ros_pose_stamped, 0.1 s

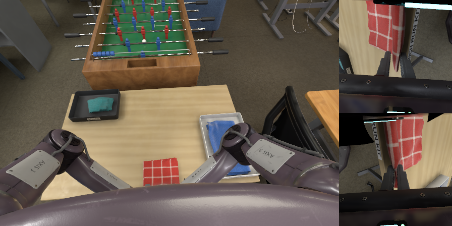R 215 -28 43, 64 1 -77, 77 1 64, 6. L 216 82 42, 64 7 -76, -77 2 -64, 19. Base. Camera 122 -4 814, 52 -4 -85, -7 -100 0
right_pose: {position: {x: 0.2155, y: -0.0281, z: 0.0428}, orientation: {x: 0.661, y: 0.669, z: 0.242, w: 0.240}}
right_gripper: {position: 0.0065}
left_pose: {position: {x: 0.2162, y: 0.0820, z: 0.0422}, orientation: {x: -0.665, y: 0.663, z: -0.217, w: 0.268}}
left_gripper: {position: 0.0188}
base: {forward: 0.0000, left: 0.0000, turn_left: 0.000}

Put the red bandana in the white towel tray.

right_pose: {position: {x: 0.2136, y: -0.0283, z: 0.0435}, orientation: {x: 0.661, y: 0.668, z: 0.242, w: 0.240}}
right_gripper: {position: 0.0000}
left_pose: {position: {x: 0.2139, y: 0.0814, z: 0.0437}, orientation: {x: -0.665, y: 0.663, z: -0.217, w: 0.268}}
left_gripper: {position: 0.0000}
base: {forward: 0.0001, left: 0.0000, turn_left: 0.000}
